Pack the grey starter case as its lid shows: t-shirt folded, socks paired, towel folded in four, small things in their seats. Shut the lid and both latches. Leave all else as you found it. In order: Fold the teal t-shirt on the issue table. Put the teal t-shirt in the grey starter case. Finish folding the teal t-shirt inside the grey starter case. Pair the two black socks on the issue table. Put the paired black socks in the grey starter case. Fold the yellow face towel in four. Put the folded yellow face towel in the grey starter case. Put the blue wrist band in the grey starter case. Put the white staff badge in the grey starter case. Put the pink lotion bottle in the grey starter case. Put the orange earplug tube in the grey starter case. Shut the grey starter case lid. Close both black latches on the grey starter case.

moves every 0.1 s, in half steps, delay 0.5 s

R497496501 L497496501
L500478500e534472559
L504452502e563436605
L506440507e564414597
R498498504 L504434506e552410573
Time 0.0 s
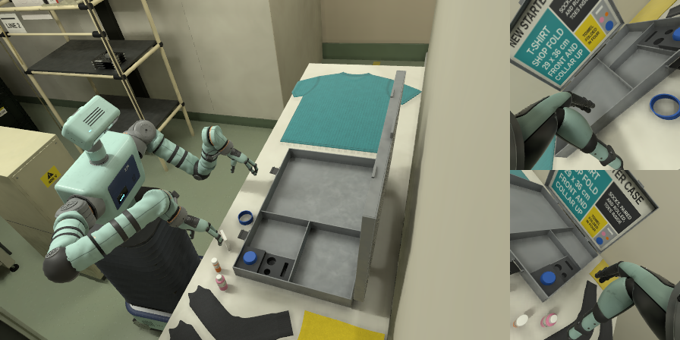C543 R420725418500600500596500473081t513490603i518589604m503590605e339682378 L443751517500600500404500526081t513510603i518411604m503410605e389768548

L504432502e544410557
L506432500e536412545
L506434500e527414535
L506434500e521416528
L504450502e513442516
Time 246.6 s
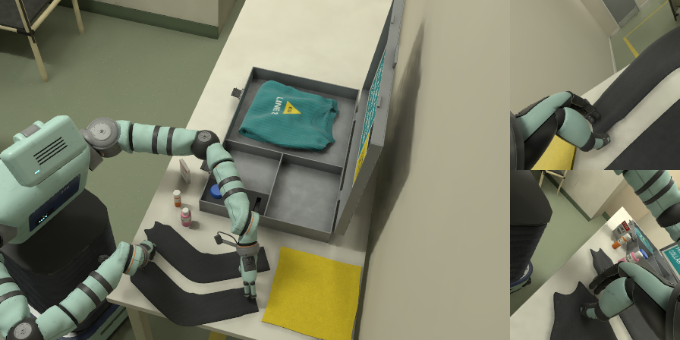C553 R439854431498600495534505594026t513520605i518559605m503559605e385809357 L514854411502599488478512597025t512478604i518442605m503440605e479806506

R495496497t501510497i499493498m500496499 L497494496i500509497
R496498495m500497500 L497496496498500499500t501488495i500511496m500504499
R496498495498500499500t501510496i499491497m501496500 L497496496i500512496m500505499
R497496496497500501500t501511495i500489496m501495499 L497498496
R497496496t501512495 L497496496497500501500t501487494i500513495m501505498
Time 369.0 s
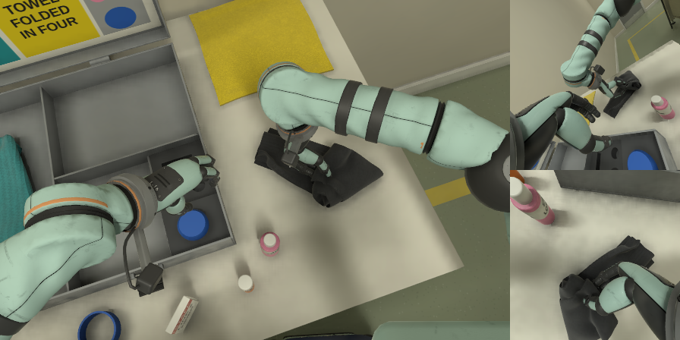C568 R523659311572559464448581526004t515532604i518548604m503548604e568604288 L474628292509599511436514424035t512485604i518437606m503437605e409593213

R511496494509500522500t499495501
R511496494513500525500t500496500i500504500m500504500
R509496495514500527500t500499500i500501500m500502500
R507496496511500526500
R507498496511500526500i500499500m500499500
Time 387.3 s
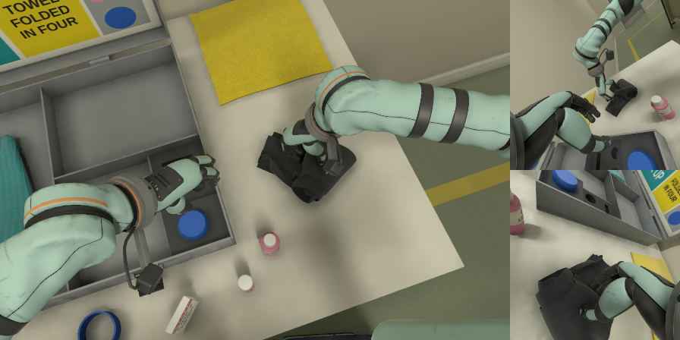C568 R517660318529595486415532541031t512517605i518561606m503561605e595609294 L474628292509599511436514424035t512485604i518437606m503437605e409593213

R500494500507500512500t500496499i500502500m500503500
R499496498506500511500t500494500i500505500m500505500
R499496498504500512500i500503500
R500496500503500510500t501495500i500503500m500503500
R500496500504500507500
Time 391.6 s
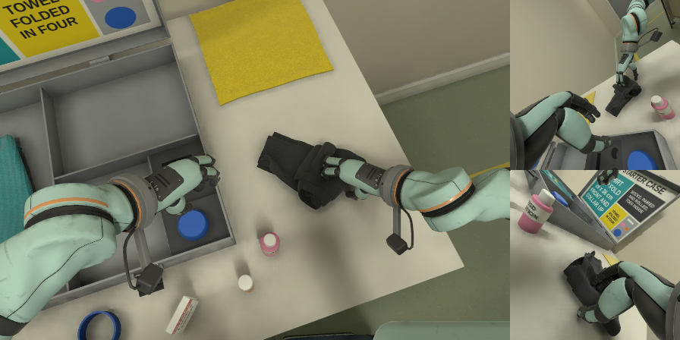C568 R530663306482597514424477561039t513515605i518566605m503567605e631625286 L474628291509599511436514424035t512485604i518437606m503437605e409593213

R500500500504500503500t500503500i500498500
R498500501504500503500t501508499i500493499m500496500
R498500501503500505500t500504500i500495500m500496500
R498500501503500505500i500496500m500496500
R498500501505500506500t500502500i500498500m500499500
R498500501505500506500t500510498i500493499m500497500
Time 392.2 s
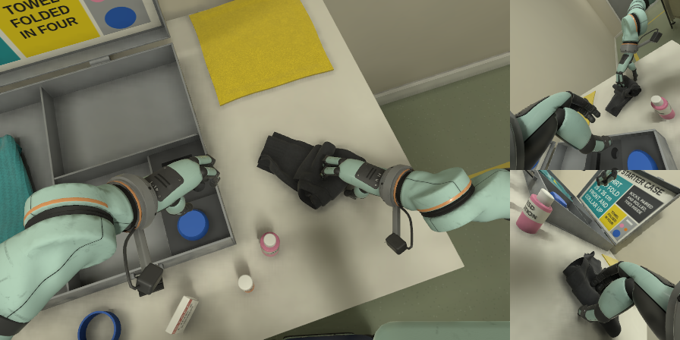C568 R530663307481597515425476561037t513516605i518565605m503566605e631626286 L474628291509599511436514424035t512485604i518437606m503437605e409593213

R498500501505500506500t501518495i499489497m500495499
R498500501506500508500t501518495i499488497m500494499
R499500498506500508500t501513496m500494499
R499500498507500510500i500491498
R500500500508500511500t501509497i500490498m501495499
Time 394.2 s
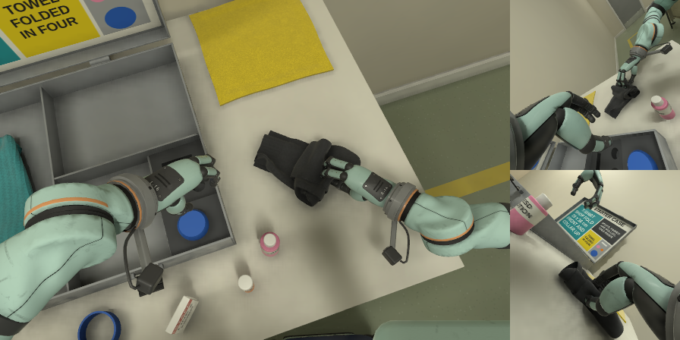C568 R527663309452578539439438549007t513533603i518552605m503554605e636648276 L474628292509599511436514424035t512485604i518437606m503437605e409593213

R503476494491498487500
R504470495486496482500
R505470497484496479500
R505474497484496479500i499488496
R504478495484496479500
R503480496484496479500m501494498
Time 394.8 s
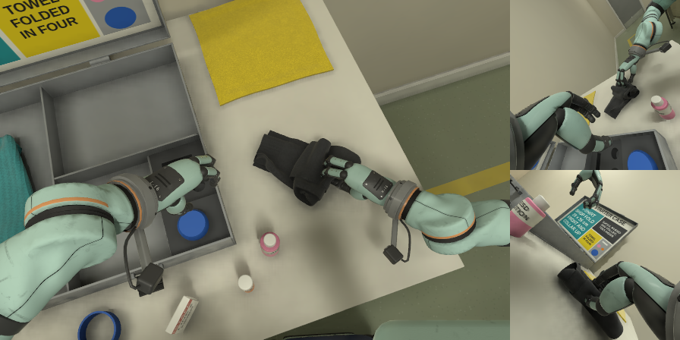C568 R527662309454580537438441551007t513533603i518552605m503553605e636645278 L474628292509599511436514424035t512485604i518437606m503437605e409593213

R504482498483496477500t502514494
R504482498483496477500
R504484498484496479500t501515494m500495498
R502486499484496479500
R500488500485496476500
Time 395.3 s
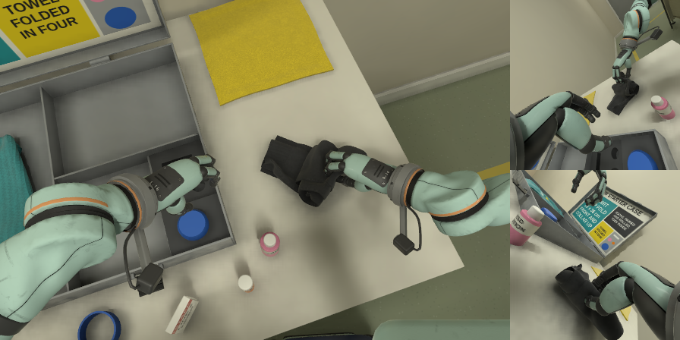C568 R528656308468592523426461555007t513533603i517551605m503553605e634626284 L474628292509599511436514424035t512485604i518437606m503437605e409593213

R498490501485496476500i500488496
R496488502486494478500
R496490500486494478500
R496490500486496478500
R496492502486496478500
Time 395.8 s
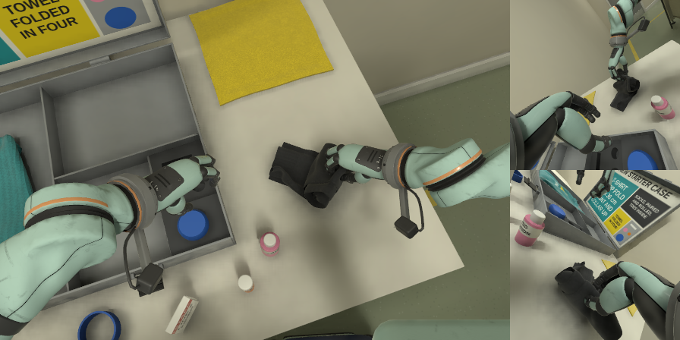C568 R529653308488599508419486556006t513532603i517551605m504552605e628612287 L474628292509599511436514424035t512485604i518437606m503437605e409593213

R495492503486494478500
R493492504488494477500
R493494504488494477500
R492496502489494479500
R494496501491496482500
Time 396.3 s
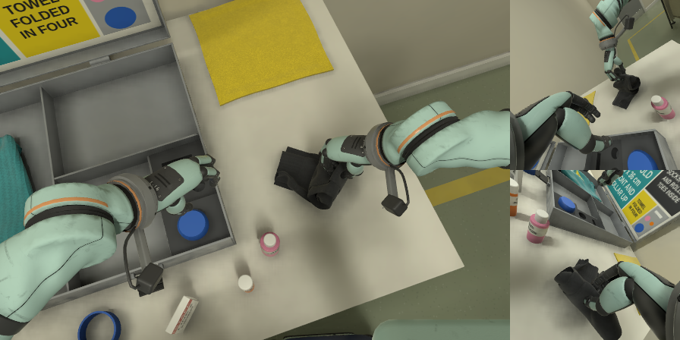C568 R529651308510599494416512553006t513532604i518550605m504551604e618603290 L474628292509599511436514424035t512485604i518437606m503437605e409593213

R496496502493498488500
hold
hold
hold
hold
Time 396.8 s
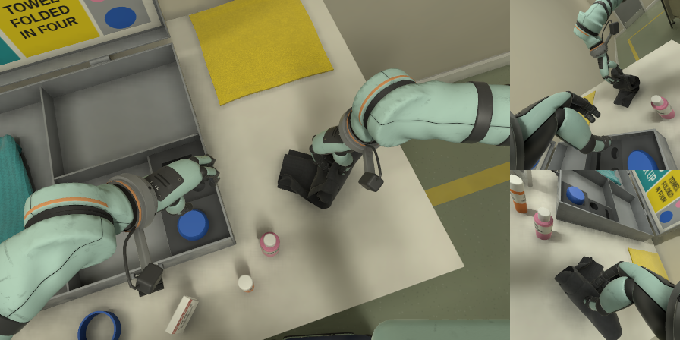C568 R527650309531593482418536545006t513532604i518550605m504551604e605599291 L474628292509599511436514424035t512485604i518437606m503437605e409593213

hold
hold
hold
hold
hold
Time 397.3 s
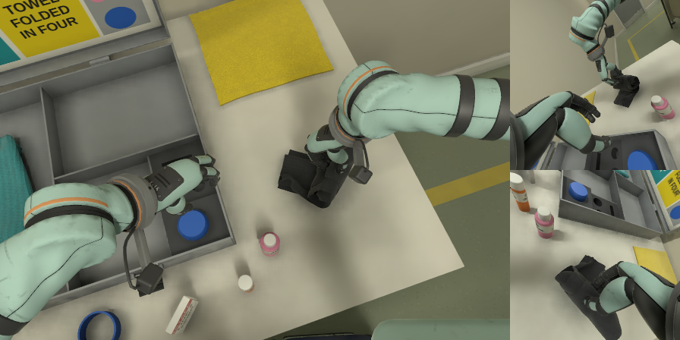C568 R527650309537591480420542543006t513532604i518550605m504551604e601598292 L474628292509599511436514424035t512485604i518437606m503437605e409593213

R499498498497498495500
R497498499493498488500
R494500501492498481500
R490502503491496478500
R487504505489496479500
R488506507491496478500
R486508507491498478500
R484510508492498480500
R484510508493496483500
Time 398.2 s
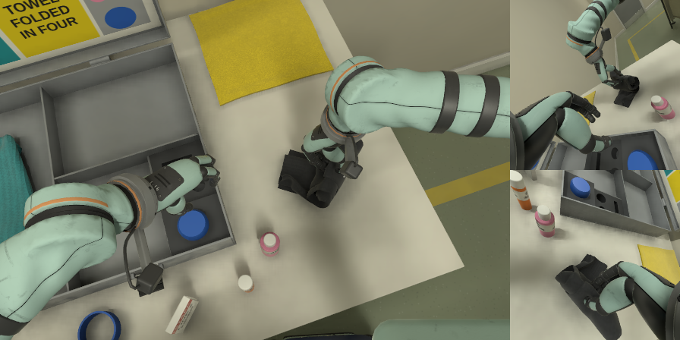C568 R526650310544586476423550540006t513532604i518550605m504551604e596597292 L474628292509599511436514424035t512485604i518437606m503437605e409593213

R486510507495498487500
R488512507
R488512507499498498500
R489510508499498498500m500495499
R489510506
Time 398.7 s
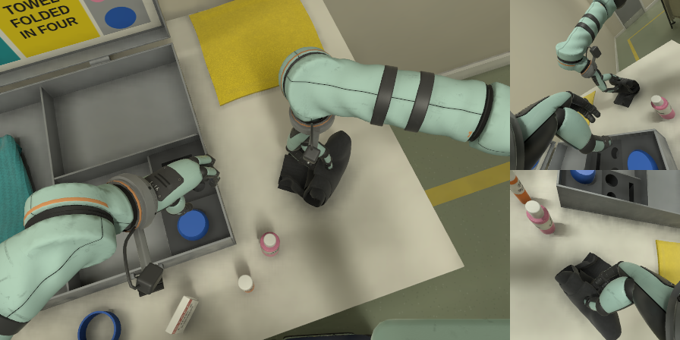C568 R522652312562572469435569531006t513532604i518549605m504551604e578599290 L474628292509599511436514424035t512485604i518437606m503437605e409593213

R493510504t502517493
R496506502m500495498e484522495
R500500500e492518497
hold
hold
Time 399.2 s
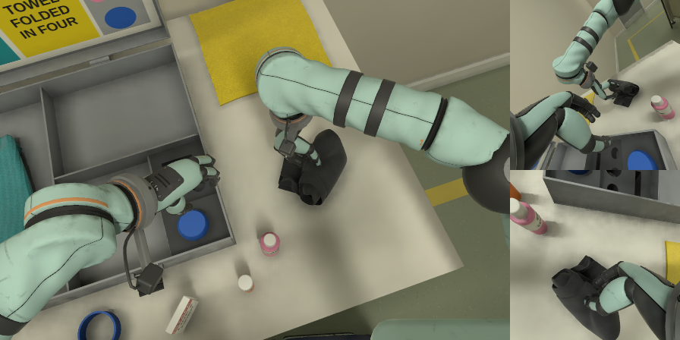C568 R518656315567567468439574528006t513532604i518549605m504551604e566604287 L474628292509599511436514424035t512485604i518437606m503437605e409593213

hold
hold
hold
hold
hold
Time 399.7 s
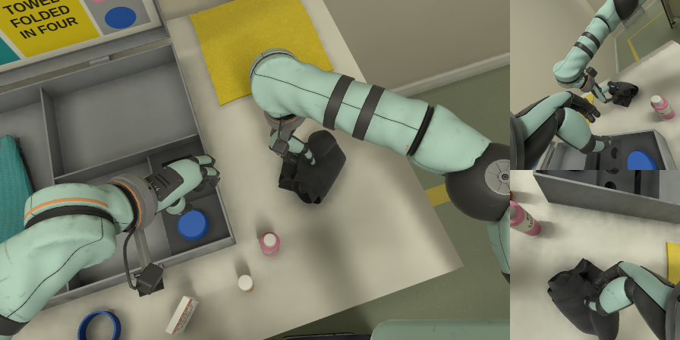C568 R516658316567567468439574528006t513532604i518549605m503550605e564607286 L474628291509599511436514424035t512485604i518437606m503437605e409593213

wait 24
R502498499499500498500t502517494
R502498499498500496500t501515494i499490496m500496498
R501498497498500496500i499491496
R503498496500500496500t501511496i500493498m500497499
R504498498500500496500t500501499i500499499m500501500
R504498498498500496500t500495501i500503501m500503501
Rt500495501
R503496496503500505500t500493500i500505500m500504500
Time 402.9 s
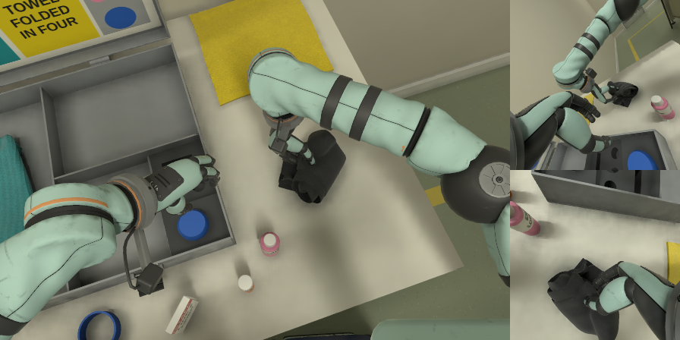C568 R516658316568566467440575527006t513532604i518549605m503550605e562608285 L474628292509599511436514424035t512485604i518437606m503437605e409593213

R504496498507500512500i500503500m500502500
R505498497511500521500i500503500m500502500
R504500495512500527500t500498500i500502500m500502500
R503500496512500532500i500502500
R504500498514500531500t500498500i500503500m500503500e570514522
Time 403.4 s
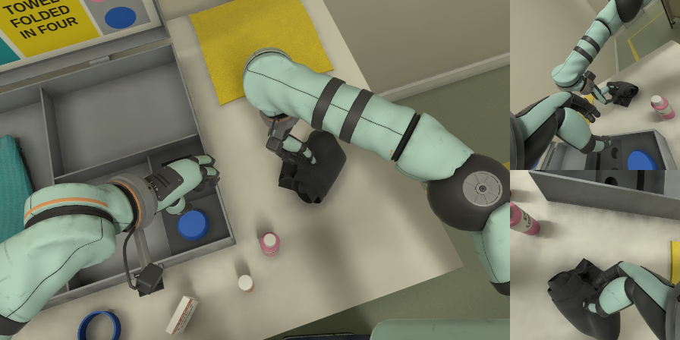C568 R516658316570563466443578526013t513527605i517552606m503553605e558609284 L474628292509599511436514424035t512485604i518437606m503437605e409593213

R502500499514500531500i500502500
R502498499512502532500t500498500i500502500m500503500
R502498499512502532500t500498500i500502500
R502500499514500531500t500497500i500503500m500503500
R499500498513500529500t500496500i500503500m500503500
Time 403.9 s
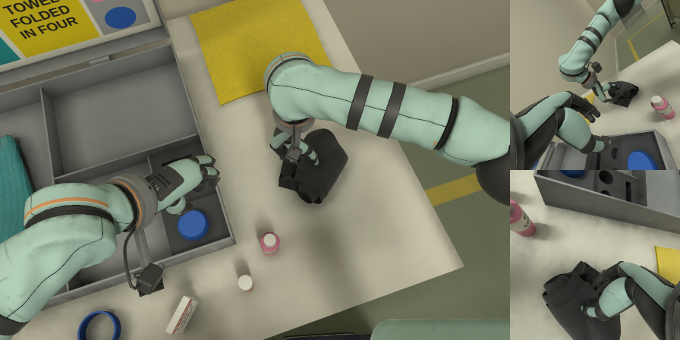C568 R516659317556579474429561533022t512522604i518556605m503556605e575606290 L474628292509599511436514424035t512485604i518437606m503437605e409593213

R499498498513500529500
R499496498512500527500t501495500i500503500m500504500
R501494497511500526500
R502494499510500524500t501495500i500504500m500504500
R500494500509500522500t500496500
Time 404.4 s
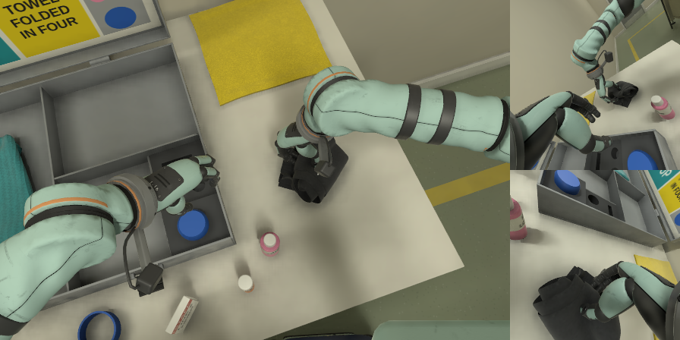C568 R515660317532593485416536540027t512519604i518559605m503559605e592610294 L474628292509599511436514424035t512485604i518437606m503437605e409593213

R500496500508500519500t500495500i500504500m500504500
R500496500506500515500i500503500
R500496500504500512500t500497500i500503500m500503500
R501496497505500509500
hold
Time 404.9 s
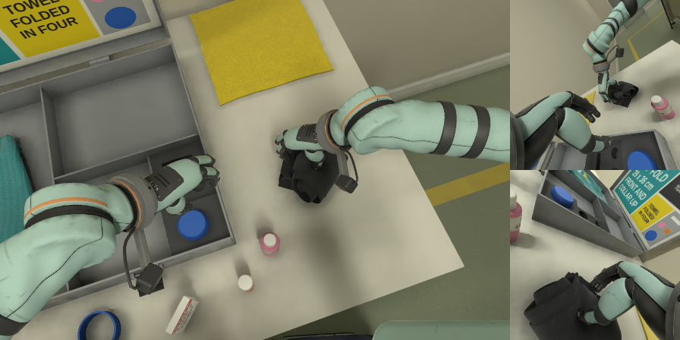C568 R513659318505600498410505543040t513512604i518564605m503565605e604617294 L474628291509599511436514424035t512485604i518437606m503437605e409593213

Rt499501500
hold
Rt499502500
R502498499
Rt500502500
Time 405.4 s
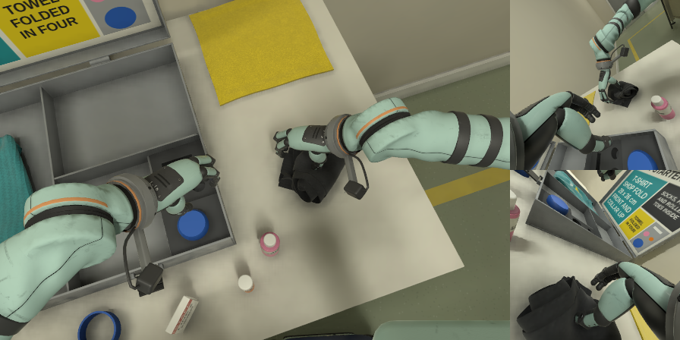C568 R512659318492600504410491543050t513506604i518569605m503569605e609621293 L474628292509599511436514424035t512485604i518437606m503437605e409593213

Rt500502500
Rt500502500
Rt500502500
Rt500502500
Rt500502500
Rt500502500
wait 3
R501496497
R499480498t500500501i500501500m500501500
R500460500499500498500t500498500i500502500m500502500
R505442506499502498500t500498500i500502500
R515434515499504498500
R532446531500510500500t500499500
R548462545500516500500
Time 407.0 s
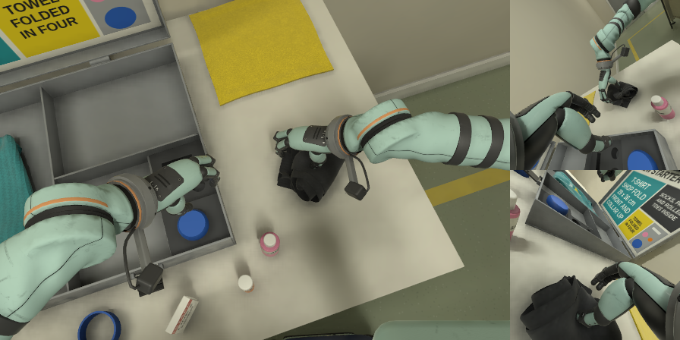C568 R512659318492600504410491543047t513510604i518569605m503569605e609621293 L474628292509599511436514424035t512485604i518437606m503437605e409593213

R558474551500518500500
R558480551501518502500
R557488552501520502500
R557492553501520502500
R559494552503518501500
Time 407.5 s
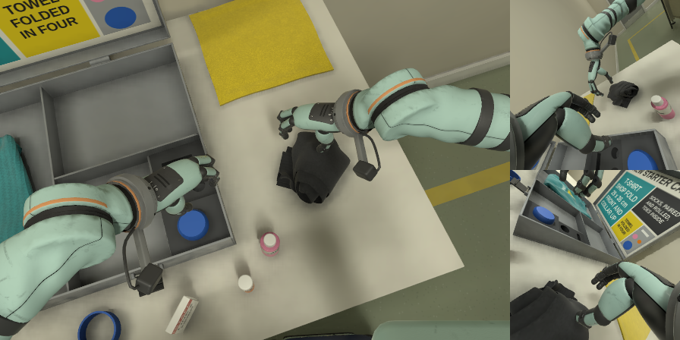C568 R514646321493600503411492545051t512508605i518571605m503571605e610613293 L474628291509599511436514424035t512485604i518437606m503437605e409593213

R559496552504518503500
R557498553505518504500
R557498553505518504500e519502492
R559496552506518503500
R556496550506518503500
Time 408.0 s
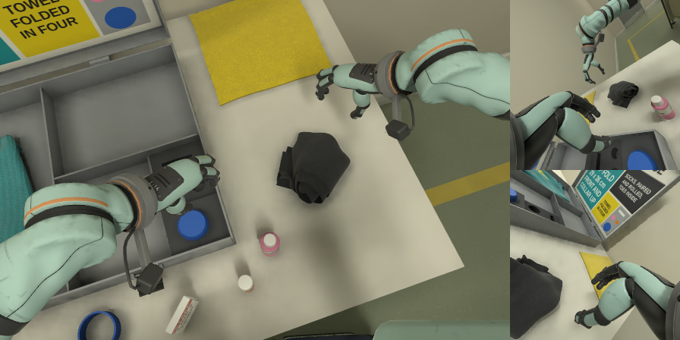C568 R531641337492600505422491562051t512507605i518571605m503571605e619611290 L474628292509599511436514424035t512485604i518437606m503437605e409593213

R543498538505514504500
R530498527504508503500
R518498513503504501500
R505496502
hold
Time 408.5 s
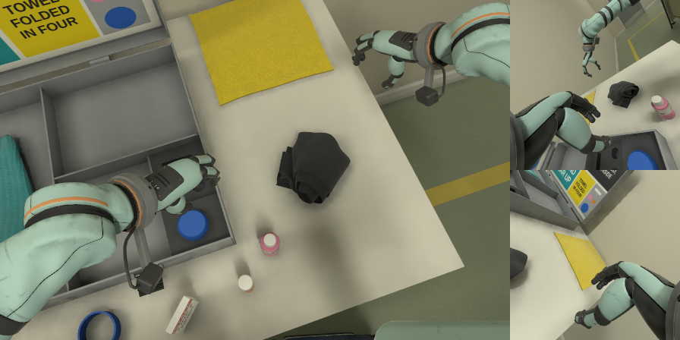C568 R547641353490599510434486573051t512507605i518571605m503571605e626612288 L474628292509599511436514424035t512485604i518437606m503437605e409593212

hold
hold
hold
hold
hold
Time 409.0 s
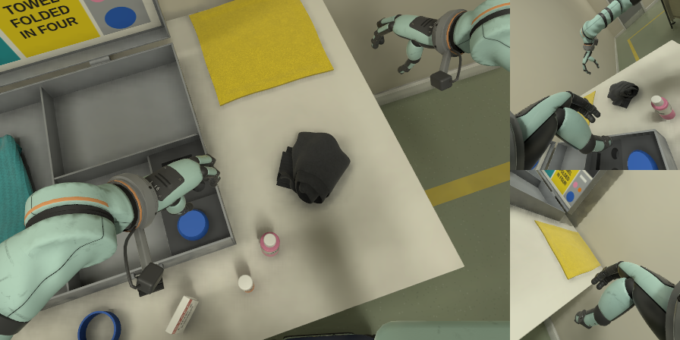C568 R554641360489599513439483578051t512507605i518571605m503571605e628613287 L474628292509599511436514424035t512485604i518437606m503437605e409593212

hold
R501498497 L512496501497506504500t500502500i500498500m500498500
L523498506495514507500
L535498511494522510500t500504500i500496500m500496500
L542498512492528511500t500502500i500498500m500498500
R501496497 L545500513491528514500t500505500i500495500m500495500
L545502513492528515500t500502500i500498500m500498500
L545502513492530515500t501506500i500494500m500494500
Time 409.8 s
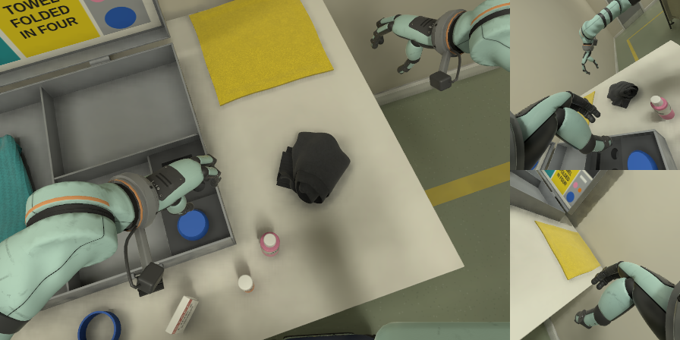C568 R554641359489599513439483578051t512507605i518571605m503571605e628613287 L475628292508599510435513425036t512485604i518436606m503437605e409593214

L545504513491530514500t501502500i500498500m500498500
L545504513493528513500t500506500i500495500m500494500
L543506513494528514500t500503500i500498500m500498500
L543506513494528514500t500506500i500495500m500495500
L546506514494530514500t500503500i500498500m500498500
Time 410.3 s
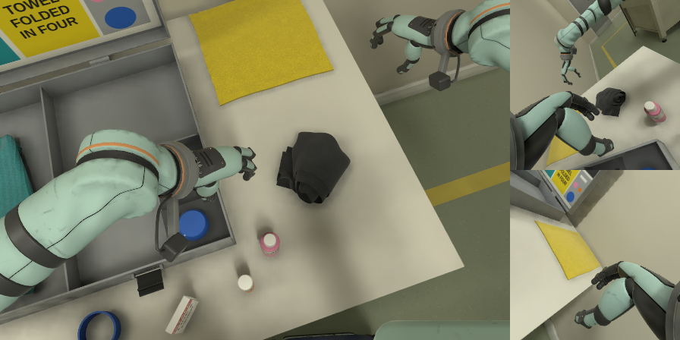C568 R553641359489599513439483578051t512507605i518571605m503571605e628613287 L485629295497600501418499443046t512490604i518431606m503431605e411596236

L543508513494530514500t500505500i500495500m500495500
L543510513494528514500t500503500i500497500m500497500
L543512513496528514500t500504500i500496500m500496500
L543516513498530513500m500497500
L541522514500530513500t500502500i500497500
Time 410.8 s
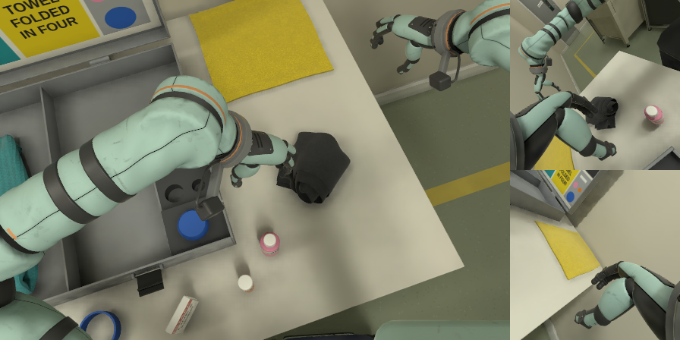C568 R554641359489599513439483578051t512507605i518571605m503571605e628613287 L497631299483599497406483469057t513496604i518426606m503426605e422598257

L541526513501528515500t500502500m500497500
L540530511503528514500t500502500m500498500
L538534512505530513500t500502500i500498500m500498500
L538536512507530512500
L536536513507528512500
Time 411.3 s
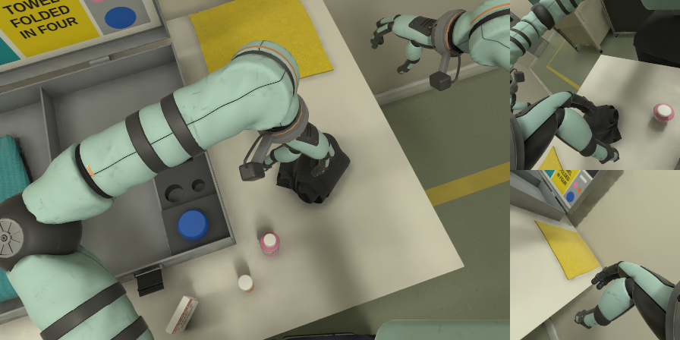C568 R554641359489599513439483578051t512507605i518571605m503571605e628613287 L509635304469595498405469498069t513501604i518420606m503420605e437599272

L527528508506522511500
L518518504504516507500
L509508500
hold
hold
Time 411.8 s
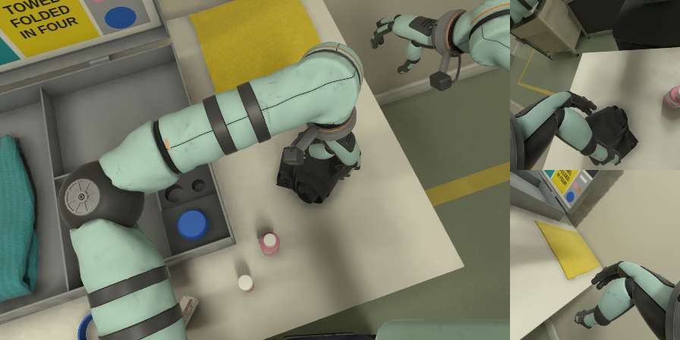C568 R554641359489599513439483578051t512507605i518571605m503571605e628613287 L519644308457590511413456523075t512504604i518416606m503417605e453603281

hold
L499496498500502500500
L501498497
L501504497501500502500
L501512497502500504500i499501500
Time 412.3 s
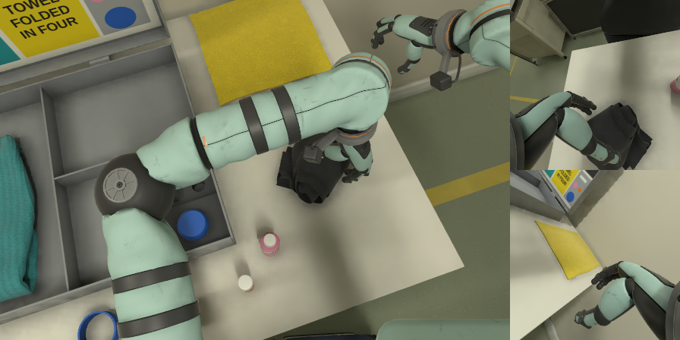C568 R554641359489599513439483578051t512507605i518571605m503571605e628613287 L524649310454587518419450532075t512505604i518416606m503417605e459605284

L503520496502500504500
L504524495503500505500t500498500i500502500m500502500
L504526495503500505500t500496501i500501500m500501500
L504526495502500504500t500490501i500505501m500504500
L503520496502500504500t500499500i500499500m500501500
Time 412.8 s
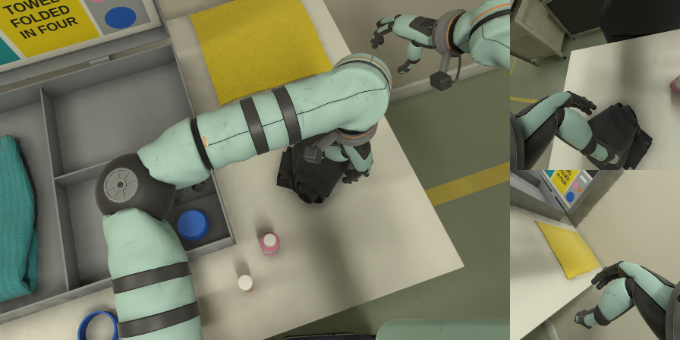C568 R554641359489599513439483578051t512507605i518571605m503571605e628613287 L524649310454587519420450533075t512505604i518416606m503417605e460606284

L501512497t500493500i500504500m500503500
L501504497t500504499i500498499m500499500
Li500499499
Lm500499500
hold
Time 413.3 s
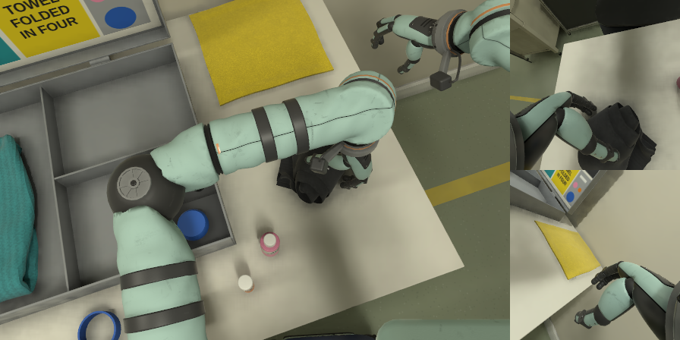C568 R554641359489599513439483578051t512507605i518571605m503571605e628613287 L525657310450584520422446532069t513500605i518419606m503419605e462609285

hold
hold
L497498499
L495498498
hold
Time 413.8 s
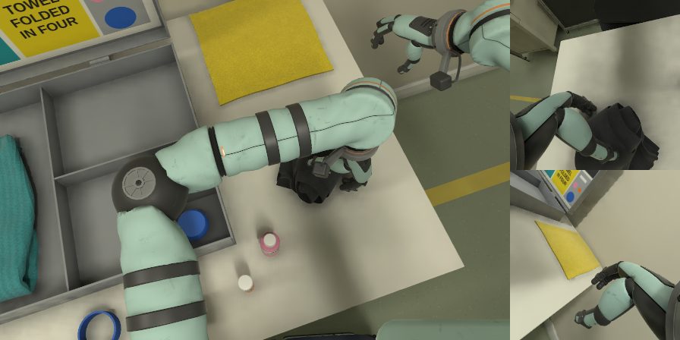C568 R554641359489599513439483578051t512507605i518571605m503571605e628613287 L525659310449583521423445532070t512502604i518419605m503419605e462610286

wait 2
Lt500499500i500502500m500501500
L497498499t500497500i500504500m500503500
L497500499499500498500t500496500i500502500m500501500
L497500499t500491501i500506501m500503500
L496500500501500497500t500497500i500503500m500504500
L495500498500500496500t500495500i500504500m500502500
L495502498498500496500t501488500i500508500m500504500
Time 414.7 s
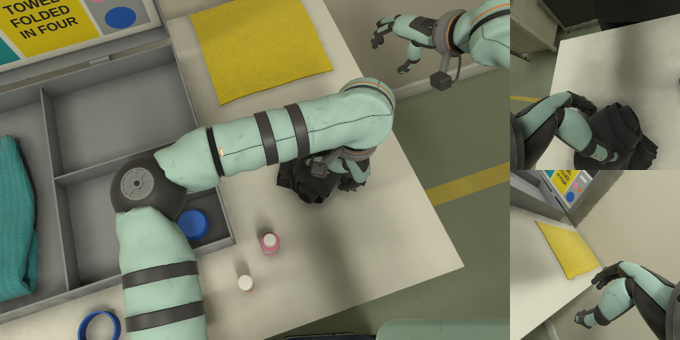C568 R554641359489599513439483578051t512507605i518571605m503571605e628613287 L525659310449584521423445532069t512501604i518420605m503420605e462610285

L497502499498500496500t501480498i500513499m500507499
L497500499t501482497i500513499m500508499
L496500500499500498500t501484496i500513498m500511499
L495500498498500496500t500493499i500508499m500509500
L496500497t500498500i500504500
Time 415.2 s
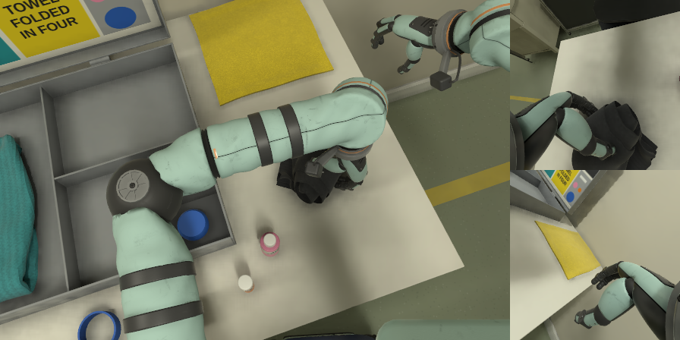C568 R554641359489599513439483578051t512507605i518571605m503571605e628613287 L524660310451585520421447532056t513494605i518427605m503424605e460611285

L497500499t499503501i500499500m500502500
L496500500t499507501i500497500
L496500500t499509502i500495501m500499501
L496500500501500497500t499505501i500498501m500501501
L496500500t500503501
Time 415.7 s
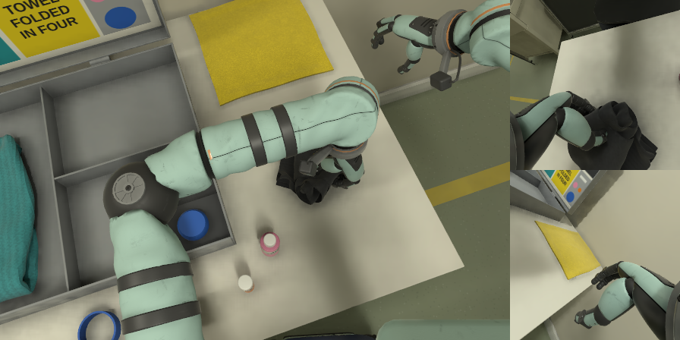C568 R554641359489599513439483578051t512507605i518571605m503571605e628613287 L523661310453586519420450533021t514473602i518443604m503436604e459613285

L496500497499500498500t500498500i500502500m500502500
L496500497t500495499i500502499
L496500500t501487498i500507499m500503499
L496500500t502482495i500511497m500506498
L496500497501500502500t502483495i500511498m500506498
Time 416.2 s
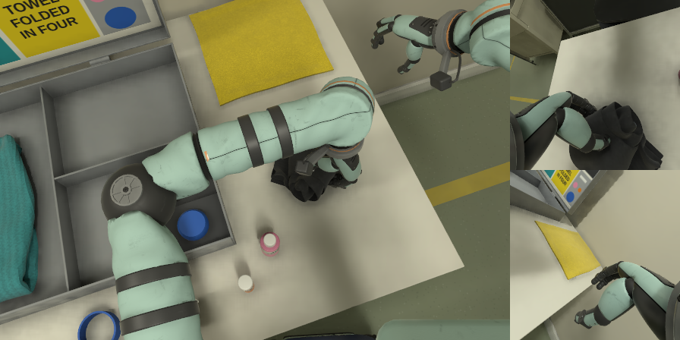C568 R554641359489599513439483578051t512507605i518571605m503571605e628613287 L522662311455587519419451533032t513482604i518438605m503438605e458614285

L496500497502500504500t501486496i500509498m500506499
L496500500502500504500t501488496
L496500500502500504500t501487496i499508498m500504500
L497500499502500504500t501486495i499509497m500505499
L497500499502500504500
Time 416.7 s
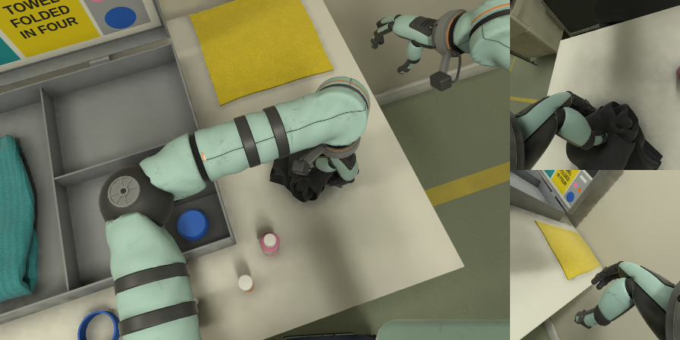C568 R554641359489599513439483578051t512507605i518571605m503571605e628613287 L521662311455587518419451533016t513472603i518446604m503442604e457615284

L497500499502500504500t501485495i500509497
L497500499502500504500
L499498498502500504500m500504499
L499498498502500504500i500509498
hold
